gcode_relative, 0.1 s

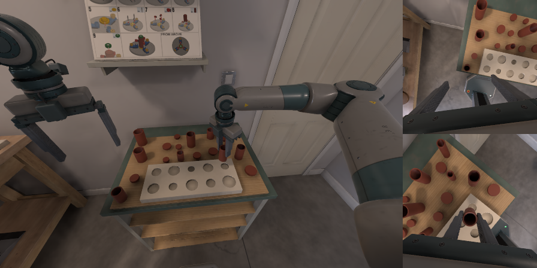R 546 -153 154, 7 -11 -99, -87 -50 0, 39. L 448 284 314, 0 0 -100, 34 -94 0, 128. Base. Camera 140 -8 595, 77 -8 -64, -10 -99 0

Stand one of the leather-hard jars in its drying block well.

T1 G91 G1 X-17.4 Y14.3 Z-6.5 A0.0 B0.0 C0.0 S37.2
T2 G91 G1 X0.1 Y0.4 Z-0.1
